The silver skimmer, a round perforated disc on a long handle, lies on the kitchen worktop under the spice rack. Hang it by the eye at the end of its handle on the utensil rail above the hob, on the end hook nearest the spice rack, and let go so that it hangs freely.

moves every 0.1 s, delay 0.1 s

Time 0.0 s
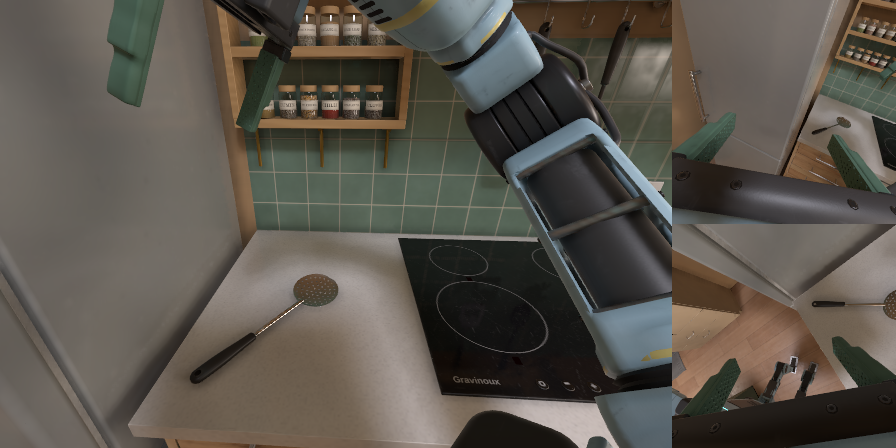C526 R470505314456590491537527589110e549509331 L416504208473529592596501528110e395547123 E458526

hold
E497493
E491477
E487464
E487466
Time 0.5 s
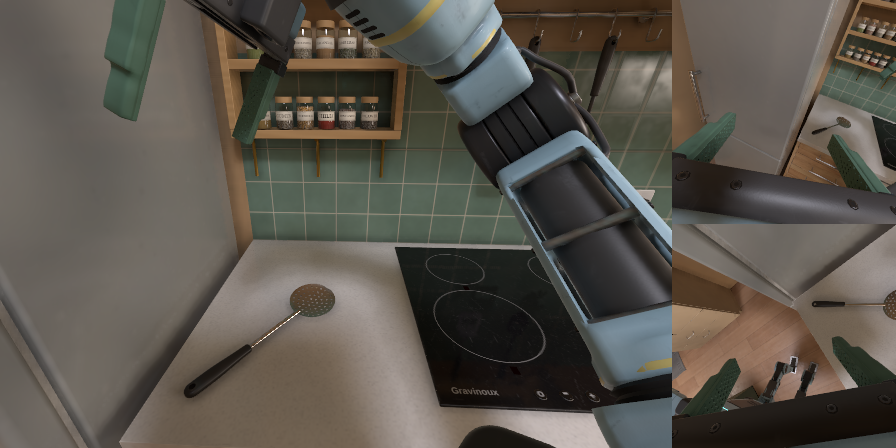C523 R469506313457590490535527590110e547510332 L416505206471529591595501530110e397548121 E457523

hold
hold
hold
hold
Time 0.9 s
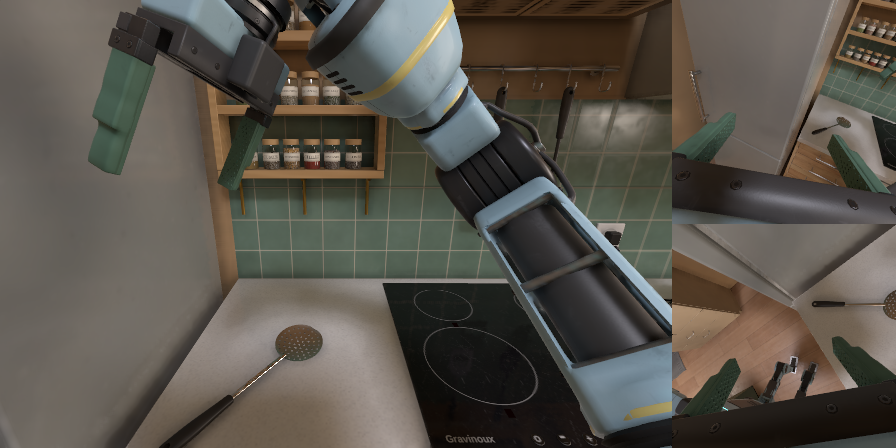C518 R465509312457590489532527591110e543512333 L417507203468529590594501533110e401551117 E455518

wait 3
R499504502500498501500
R499509504500496502494
R498517509501493503500
R497524513501490504494
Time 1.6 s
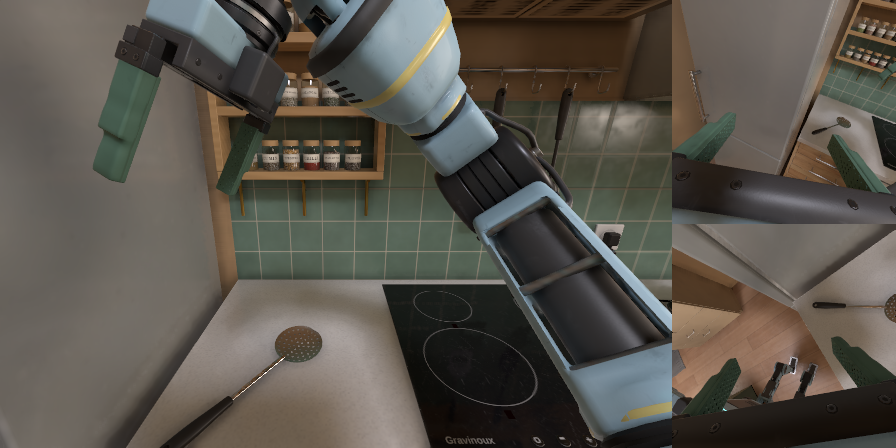C518 R465511313456589487529527592104e544514334 L417507203468529590594501533110e401551117 E455517

R496531517501487505500
R495536519502485506494
R495538520502484507500
R496537520501484507493
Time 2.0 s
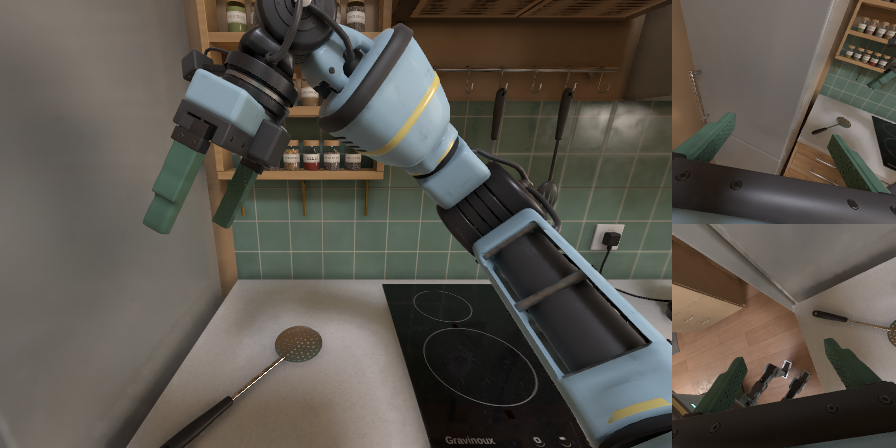C518 R463525320452586480506526596092e549529341 L417507203468529590594501533110e401551117 E455517

R496537520501484507500
R496538519502484506494
R496538519502484506500e508525505
R497537520502484507494e510522503
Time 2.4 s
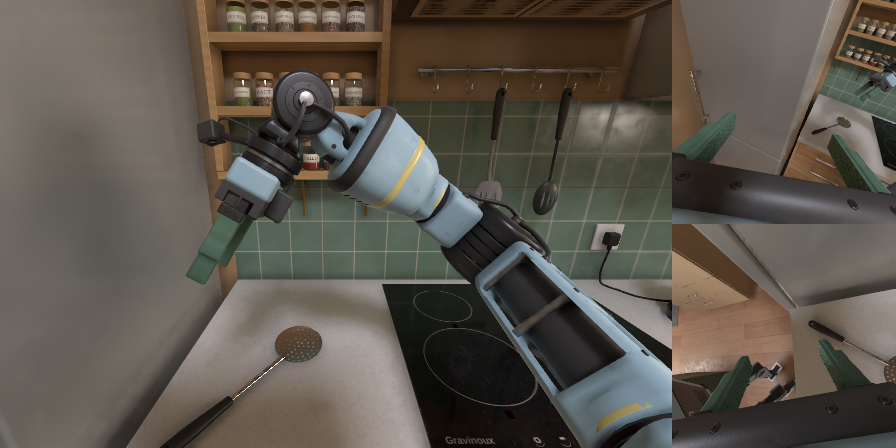C518 R461542329450581470480523595079e553541344 L417507203468529590594501533110e401551117 E455517

R497537519502484507500e505524503
R497538519502485507497e503524502
R497538519502485506500
R497536519502484507500
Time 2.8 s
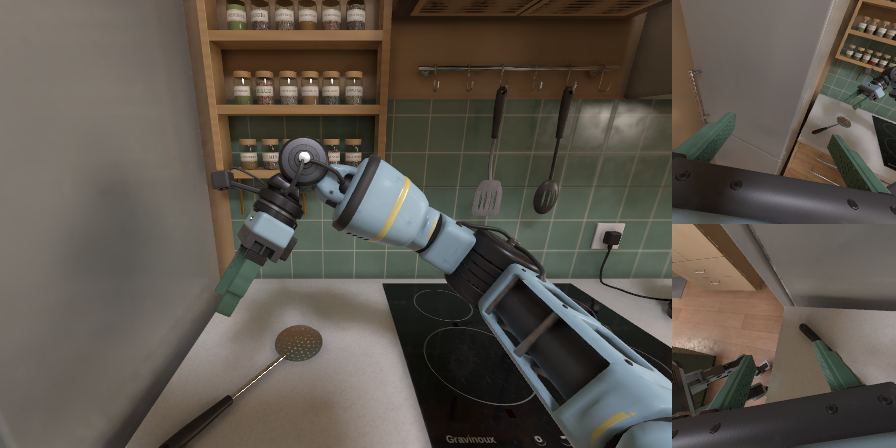C518 R460556336450578462459518589070e554549345 L417507203468529590594501533110e401550117 E455517

R497540519502484507500
R498538519502484507500
R498538518502484507500
R498537518502485507500
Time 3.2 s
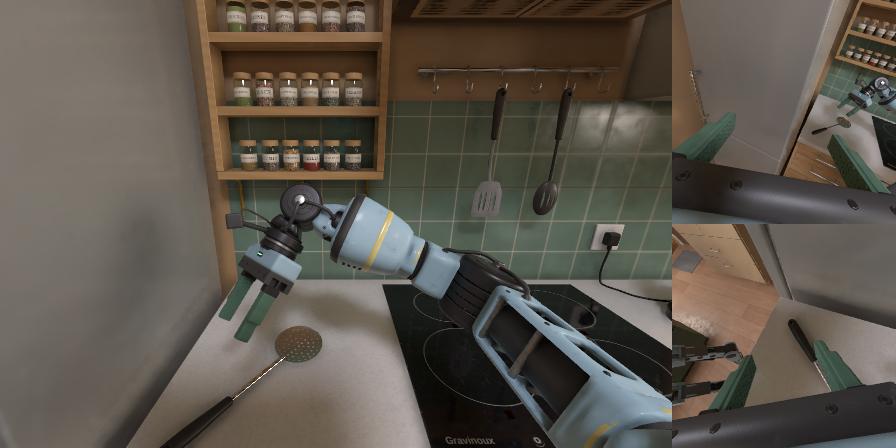C518 R459572345452574452438510577070e552558345 L417507203468529590594501533110e401551117 E455517

R498533516502486506500
R499528514502488505500
R499520509502492503500
R500512505501496502500
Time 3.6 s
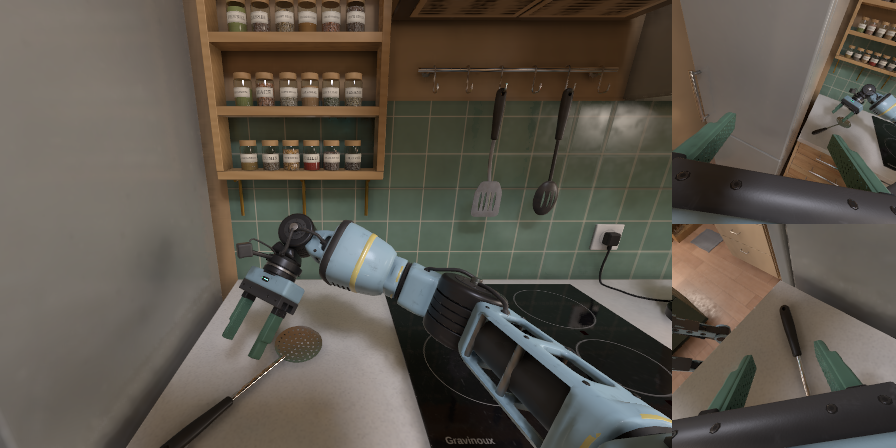C518 R458588353457571444421501562070e545565344 L417507203468529590594501533110e401551117 E455517

R500505503
R500501501500499500500
hold
hold
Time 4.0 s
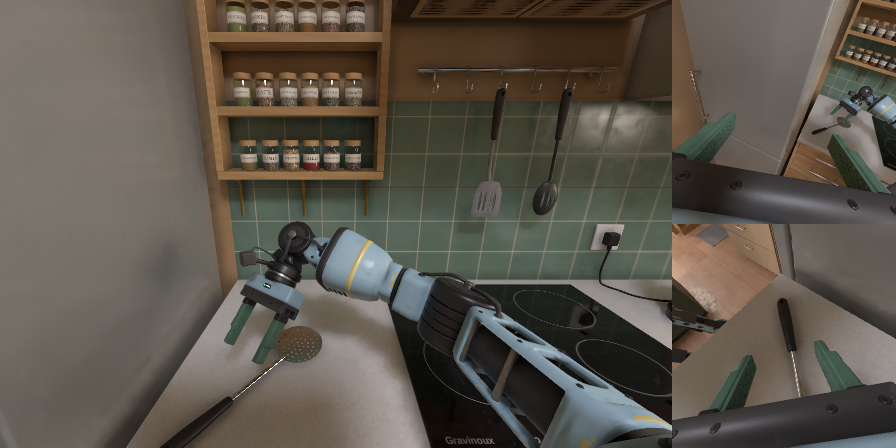C518 R458590354458570443420500560070e544566344 L417507203468529590594501534110e401551117 E455517

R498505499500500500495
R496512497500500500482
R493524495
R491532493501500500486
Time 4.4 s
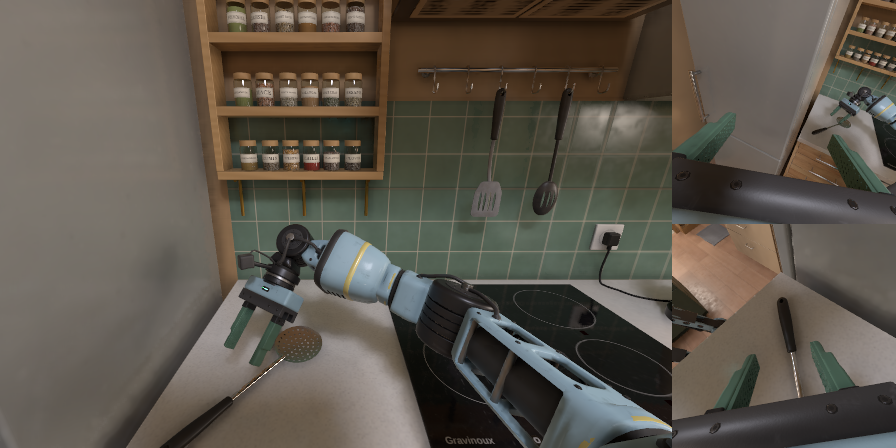C518 R457592353458571443419500559055e544567343 L417507203468529590594501533110e401551117 E455517

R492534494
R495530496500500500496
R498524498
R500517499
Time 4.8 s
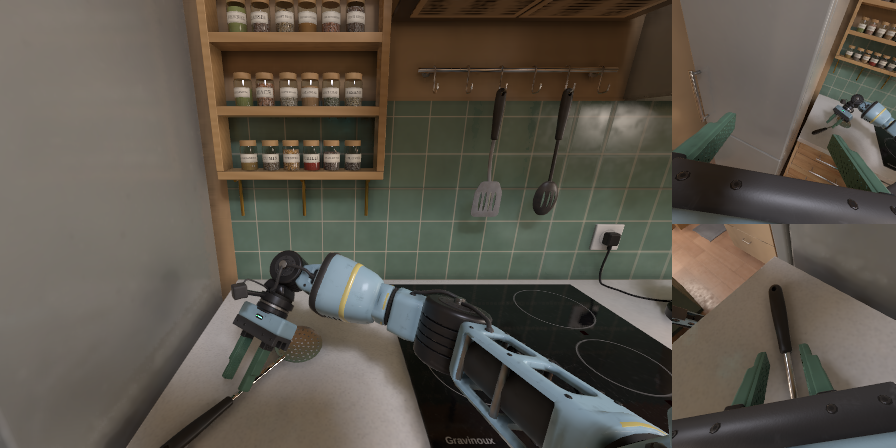C518 R454606351458571443419500559037e542573342 L417507203468529590594501533110e401551117 E455517

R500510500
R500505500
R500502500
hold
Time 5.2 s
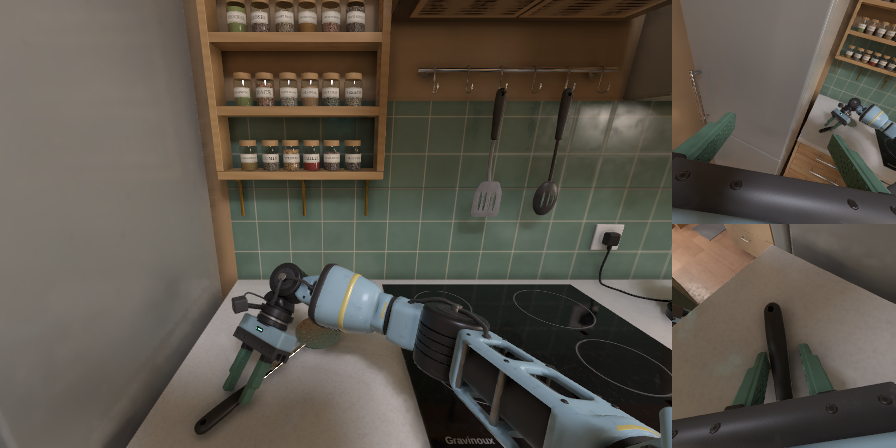C518 R453611351458571443419500559037e542575342 L417507203468529590594501533110e401551117 E455517

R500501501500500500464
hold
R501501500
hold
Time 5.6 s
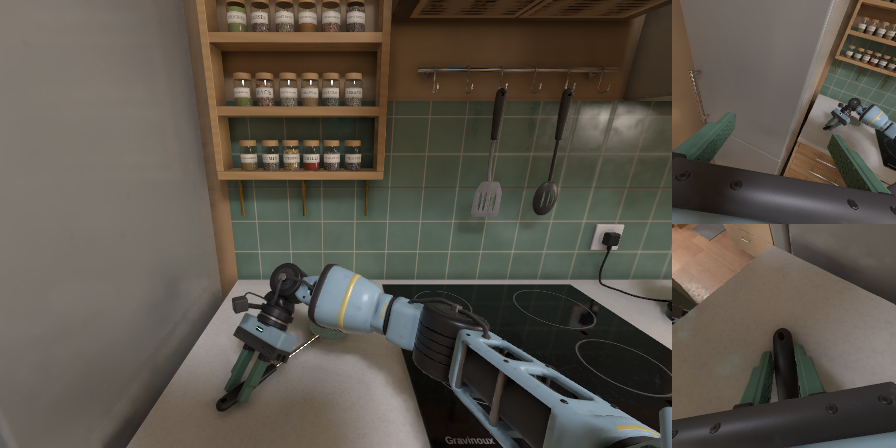C518 R453611351458571443420500559025e542575342 L417507203468529590594501533110e401551117 E455517

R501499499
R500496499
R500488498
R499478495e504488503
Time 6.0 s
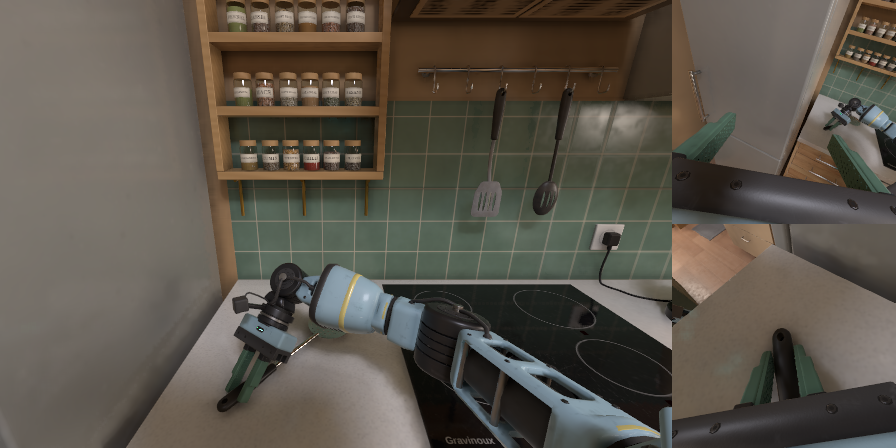C518 R454610350458571443419500559025e543575342 L417507203468529590594501533110e401551117 E455517

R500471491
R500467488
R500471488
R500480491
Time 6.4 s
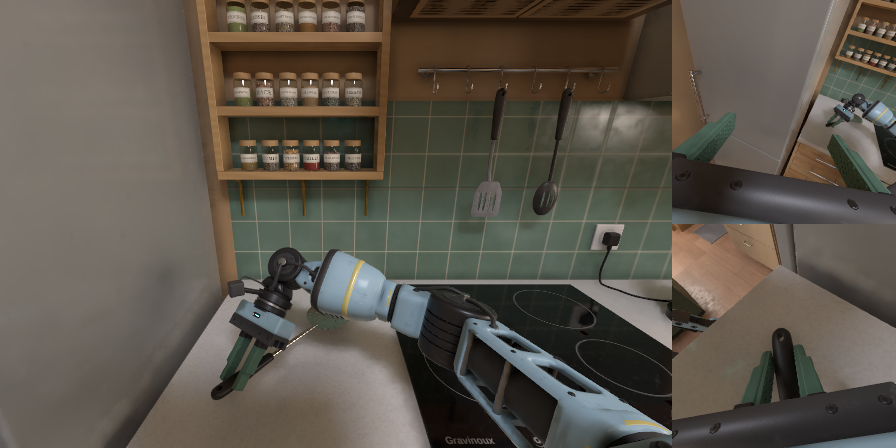C518 R454597346458571443420500559025e545569343 L417507203468529590594501533110e401551117 E455517

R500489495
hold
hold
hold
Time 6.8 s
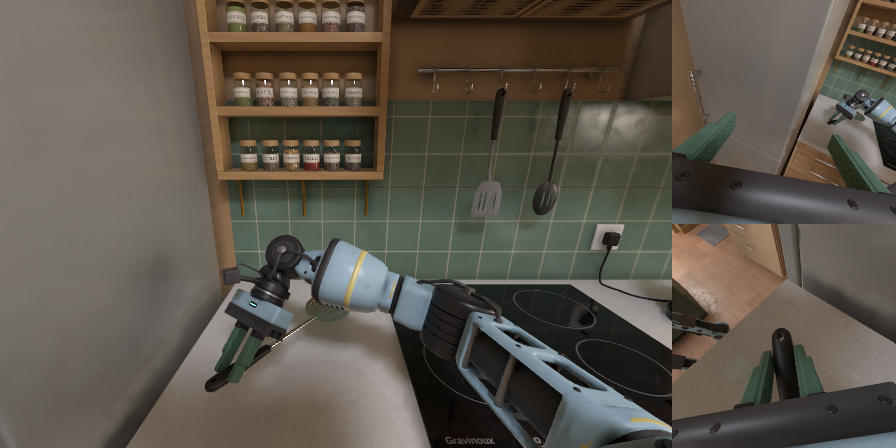C518 R454593344458571443419500559025e545568343 L417507203468529590594501533110e401551117 E455517

R500506500
R500514500
R500526500
R500533500
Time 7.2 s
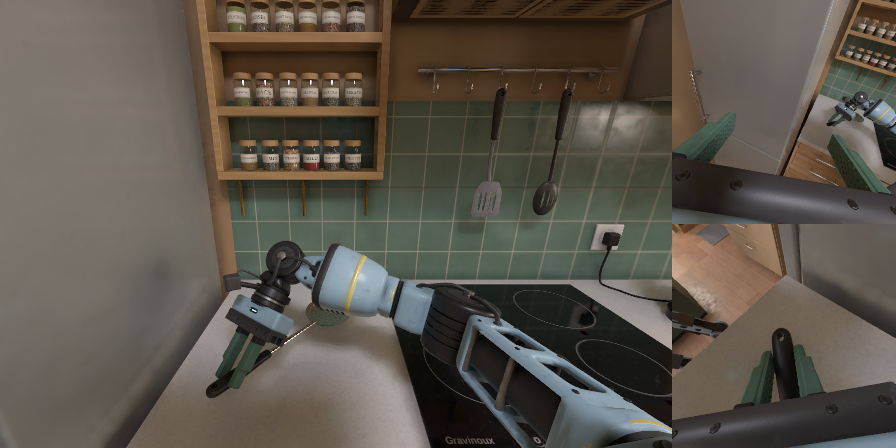C518 R454599344458571443419500559025e546571343 L417507203468529590594501533110e401551117 E455517

R500531500
R500524500
R500515500
R501508500501500500528
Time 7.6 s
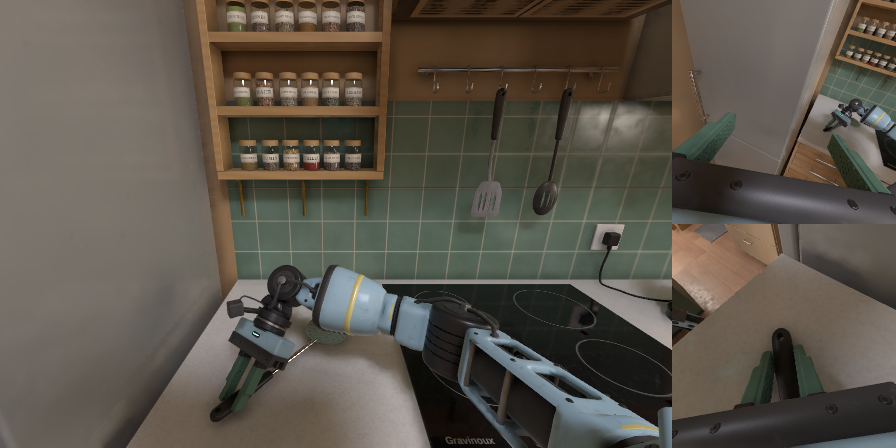C518 R453610344458571443420500559025e546575342 L417507203468529590594501533110e401551117 E455517

hold
R500501500
hold
R500500500
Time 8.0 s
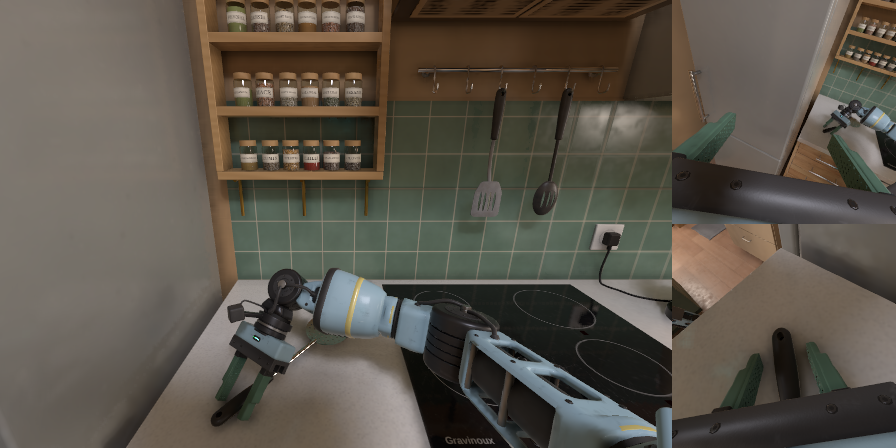C518 R454611345458571444419499559053e546576342 L417507203468529590594501533110e401551117 E455517

R502498502
R504495506
R509490512
R514487518
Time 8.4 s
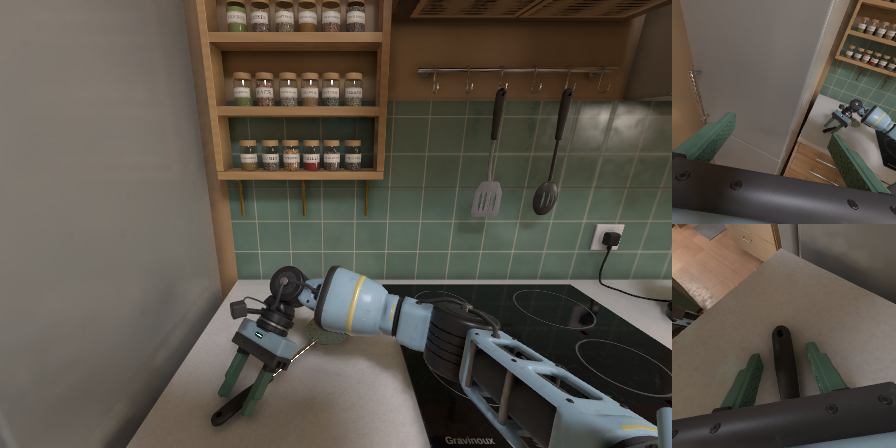C518 R455609346458571443419500559053e546575342 L417507203468529590594501533110e401551117 E455517

R518487524500501500500
R521489528
R522490528500501500500
R520491526500502500500
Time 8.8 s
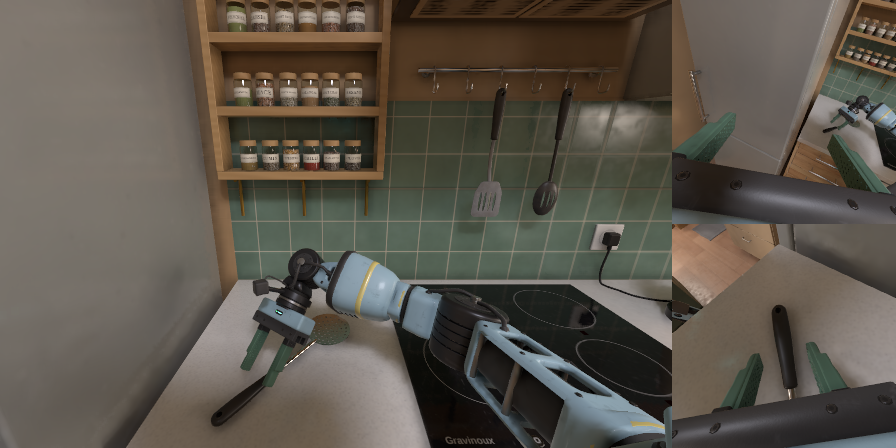C518 R463604357457571444420500560053e549572343 L417507203468529590594501533110e401551117 E455517

R515494520
R509497512
R503499505
hold
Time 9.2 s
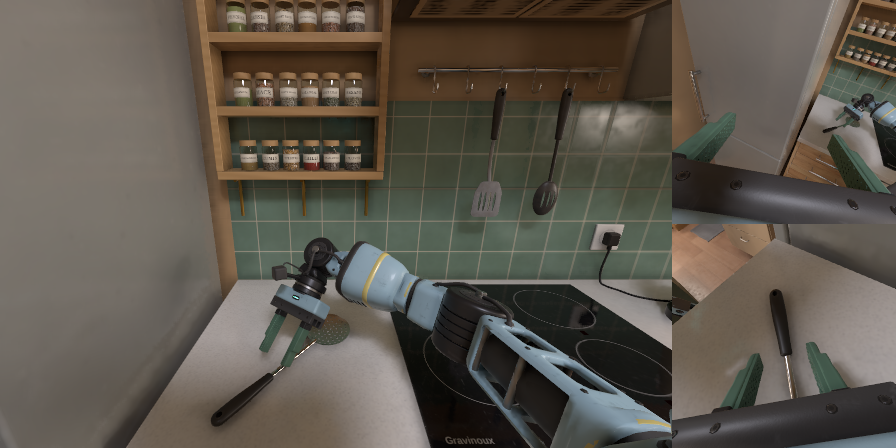C518 R469602364456571444421499561053e550570343 L417507203468529590594501533110e401551117 E455517

R500500500
hold
R500500500500500500496
R500503500
R500507499500500499491
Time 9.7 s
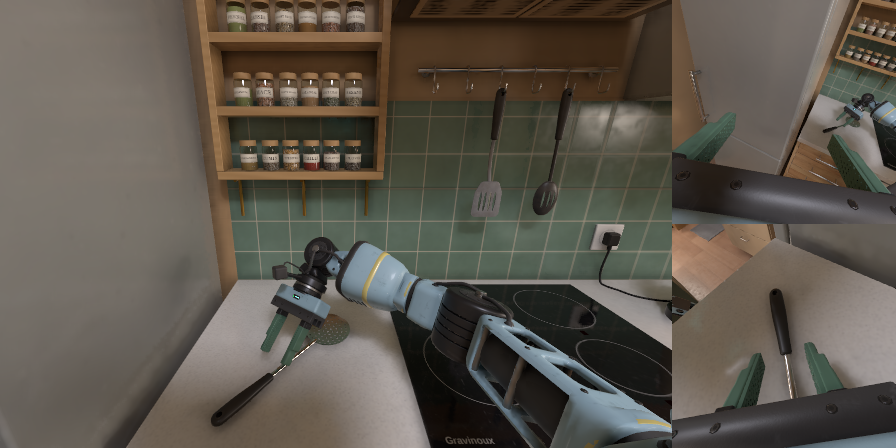C518 R469602364456571444421499561049e550570343 L417507203468529590594501533110e401551117 E455517

R500513499
R499516499500500500497
R500516499
R500513500
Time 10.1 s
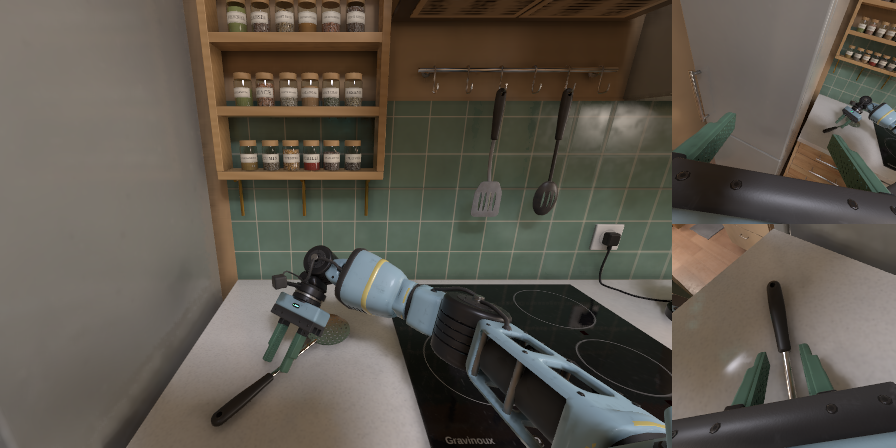C518 R469608364457571444421500561037e550572343 L417507203468529590594501533110e401551117 E455517

R501509500
R500505500
R500502500
hold
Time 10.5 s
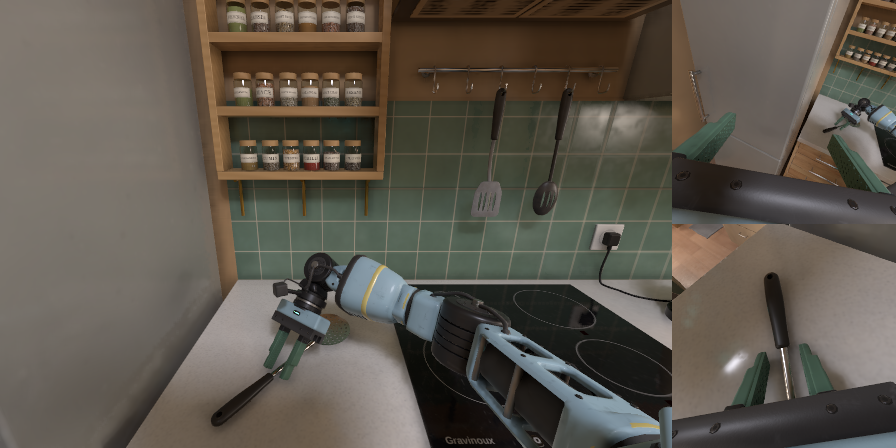C518 R469611364457571444421500561037e550573343 L417507203468529590594501533110e401551117 E455517

R500500500500500500464
hold
hold
hold
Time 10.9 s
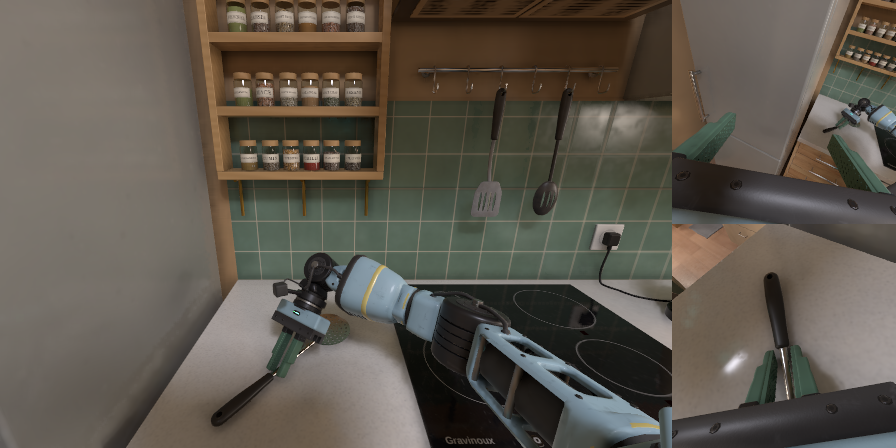C518 R469611364457571444421500561011e550573343 L417507203468529590594501533110e401551117 E455517

hold
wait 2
R500497500
R500493499
R500483496
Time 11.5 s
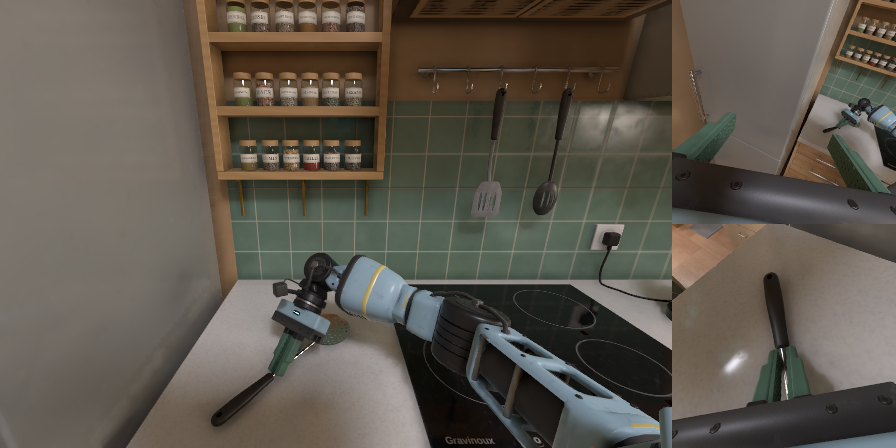C518 R469611364457571444421500561009e550573343 L417507203468529590594501533110e401551117 E455517

R500475493e506487504
R500469489e508486504
R500468487
R500475490499500500500
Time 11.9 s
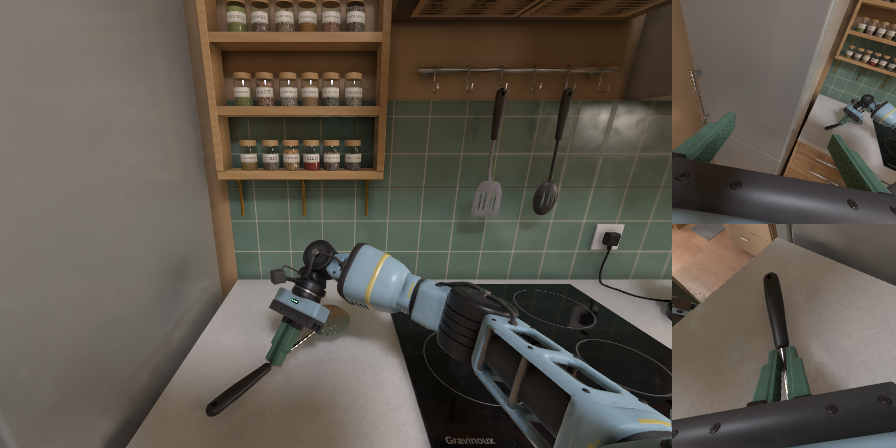C518 R469599360457571445421500561009e554568344 L417507203468529590594501533110e401551117 E455517

R500485494
R500493497
R500497499
hold
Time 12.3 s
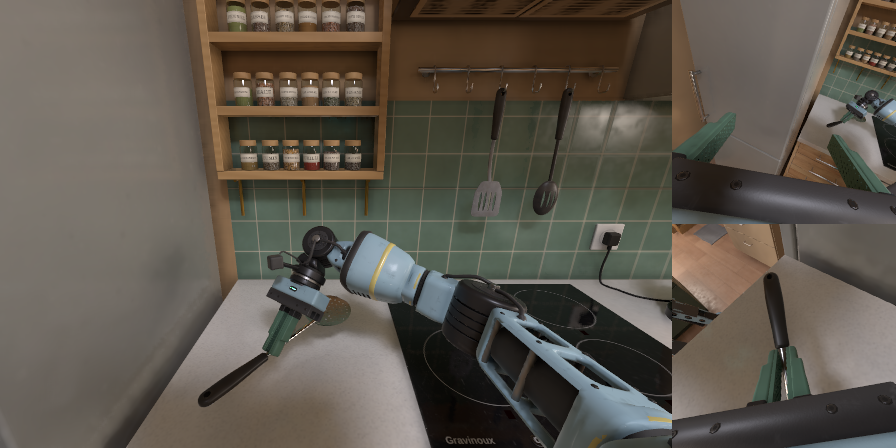C518 R469593358457571444421501561009e554567344 L417507203468529590594501533110e401551117 E455517

hold
R500499500
R500494500e499498499 L501495499e500496500
R500485500501500500500e497493497 L501487498e501488499
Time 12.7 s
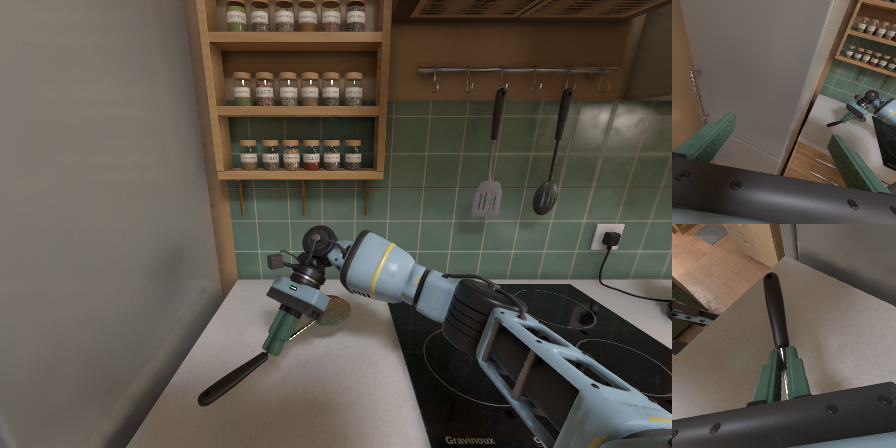C518 R469593358457571444421501561009e554567344 L417507203468529590594501533110e401551117 E455517

R499477500501500501500e496485496 L502479498501500501500e502481498
R500472500e496480495 L502474499e505475495
R500470500501500500500e495478495 L502471499e506472494
R500472500e495477495 L501473499e505474495
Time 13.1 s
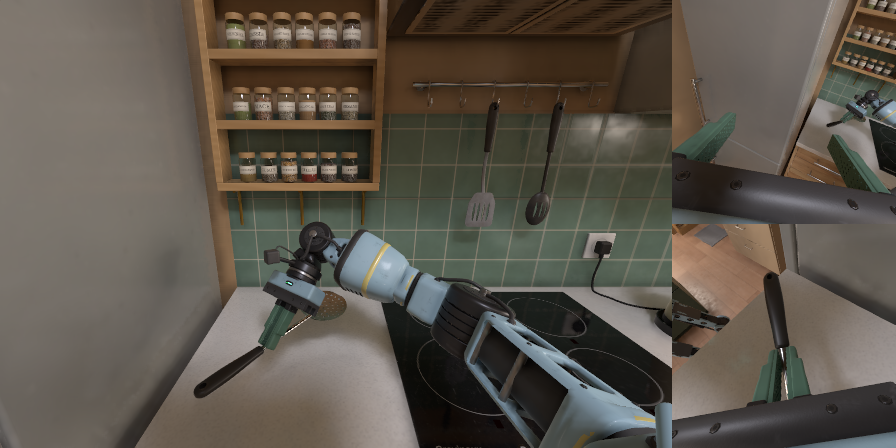C518 R466591360456571445421499561009e550571345 L415507205468528590594501533110e400552118 E455517

R500478500e496478494 L501478499501500501500e503479497
R500480499e496478494 L500481499e503481497
R500481500e496477493 L500481500500500500500e503481497
R500483500e494478492 L500481500e503480497
